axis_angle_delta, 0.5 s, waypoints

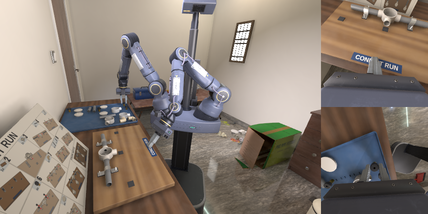R -76 -527 56, 0 0 -100, -37 93 0, 26. L 414 -150 36, 50 -46 -73, -67 -74 1, 0. Base. Camera 1002 16 478, -91 -19 -36, -22 98 4

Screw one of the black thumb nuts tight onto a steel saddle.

right position: 4.7 2.1 6.0; rotation: 0.02 0.03 1.00 9.3; gripper: 0.0
left position: -0.6 0.7 -1.6; rotation: 0.74 0.67 0.02 3.2; gripper: 0.0
